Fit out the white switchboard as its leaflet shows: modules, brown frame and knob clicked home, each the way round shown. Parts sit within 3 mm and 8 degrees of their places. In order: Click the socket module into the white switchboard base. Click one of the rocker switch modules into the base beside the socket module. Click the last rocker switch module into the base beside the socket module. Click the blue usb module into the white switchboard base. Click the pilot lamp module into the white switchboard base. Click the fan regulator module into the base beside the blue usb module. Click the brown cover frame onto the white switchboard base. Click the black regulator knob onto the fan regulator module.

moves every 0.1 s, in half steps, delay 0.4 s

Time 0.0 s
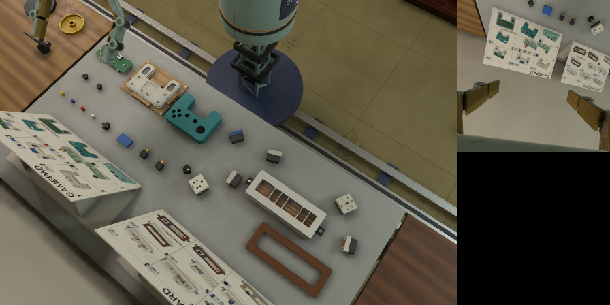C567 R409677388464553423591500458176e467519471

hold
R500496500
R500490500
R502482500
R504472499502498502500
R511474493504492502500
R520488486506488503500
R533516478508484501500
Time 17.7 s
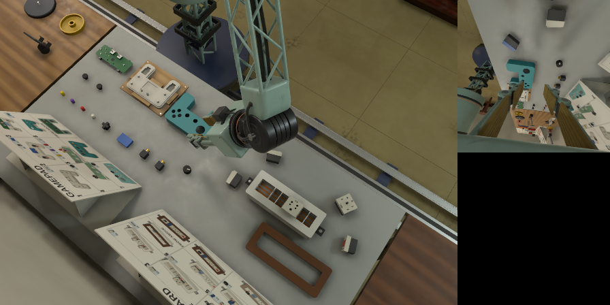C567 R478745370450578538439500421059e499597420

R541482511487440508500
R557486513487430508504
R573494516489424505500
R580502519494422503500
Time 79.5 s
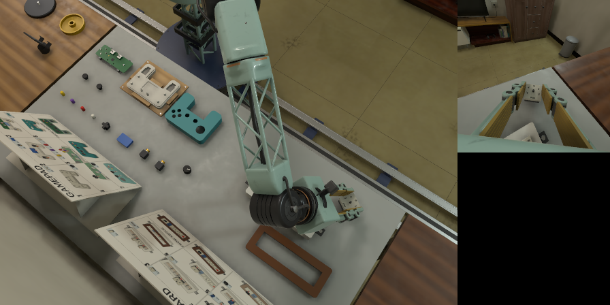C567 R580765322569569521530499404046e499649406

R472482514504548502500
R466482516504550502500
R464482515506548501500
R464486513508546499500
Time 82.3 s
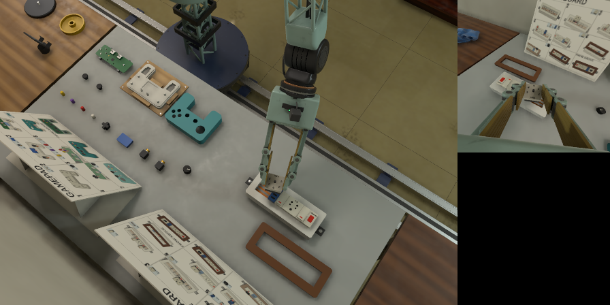C567 R528752336477570432406501533046e526585436

R498510498500508500500
R498504498
hold
hold
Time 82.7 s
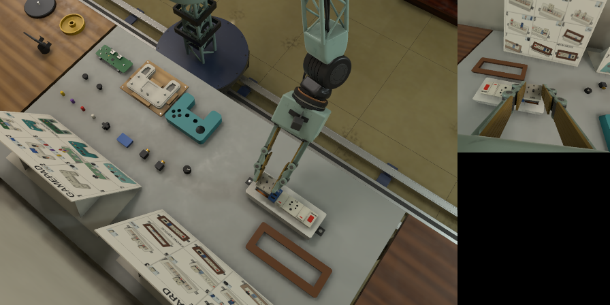C567 R523756337460572443419500558046e531592435

hold
hold
R500500500
hold
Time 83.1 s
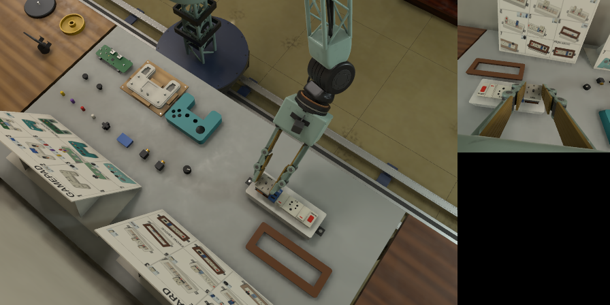C567 R523757337458572445421500561046e532594434

hold
R500500500500502502500
R500504500
R500506500498502502500
R500508500
R500508500
R500508500
R500508500
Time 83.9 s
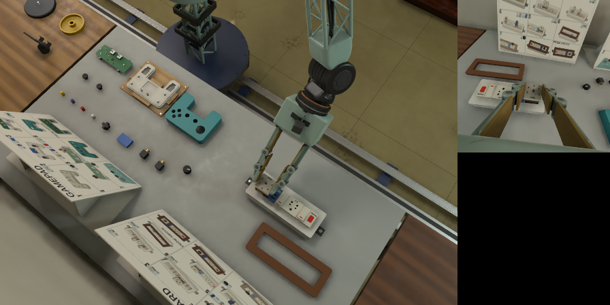C567 R523758337457571445421500562046e532594434

R500508500
R500510500
R500510500
R500510500
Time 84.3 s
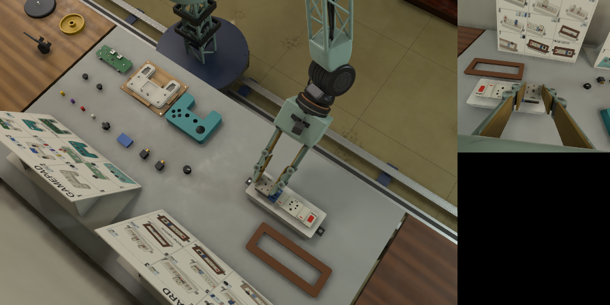C567 R523759337456571444421500562046e533596433

R500512502
R500514500
R500514500
hold
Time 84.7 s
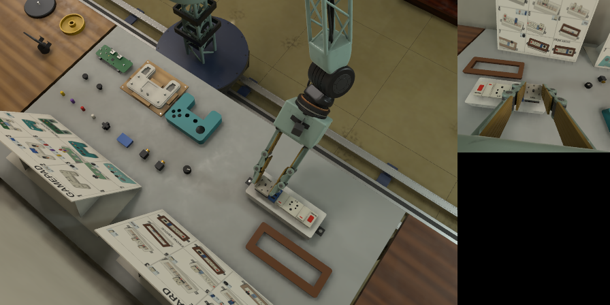C567 R523761337456570444422500562046e533597433

R500502500502500500500
hold
hold
hold
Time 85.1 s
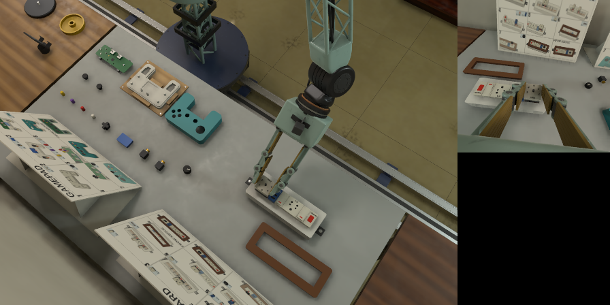C567 R523761337456570443421500562046e534598433

hold
hold
R500502498502498498500
R502502498
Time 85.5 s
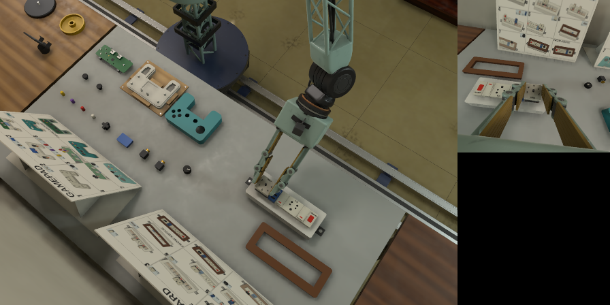C567 R523761337455570444422500562046e534598433

R502504498
R502506498
hold
hold
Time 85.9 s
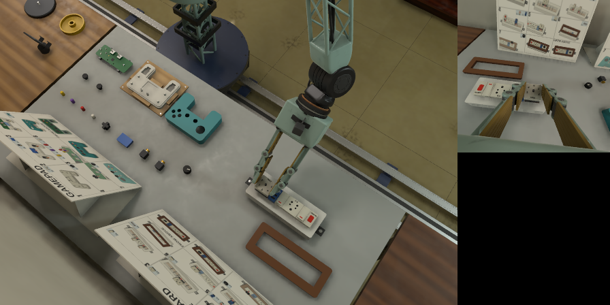C567 R523761337456570444421500562046e534598433

R500506500
R498506502
hold
R496506503
hold
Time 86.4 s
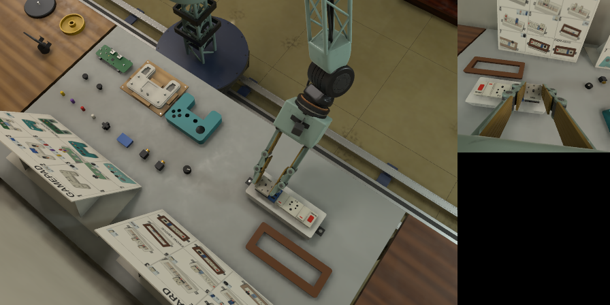C567 R523761337456570444421500561046e533597433

hold
hold
R498506500
hold
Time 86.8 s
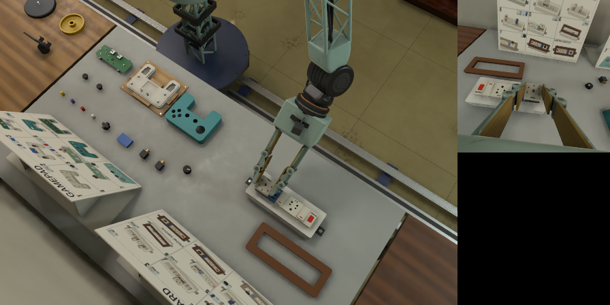C567 R523761337457570443421500561046e533597433

R498506498
R499506496
hold
hold
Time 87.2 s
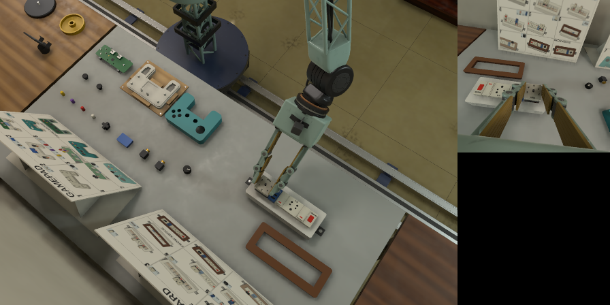C567 R523761337457570444421500561046e533597433

hold
R500506502
R502506502
R503506504
R503506506
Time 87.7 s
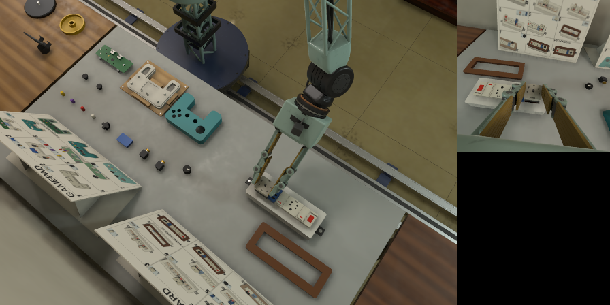C567 R523761336456570444421500561046e533598433

hold
hold
hold
hold
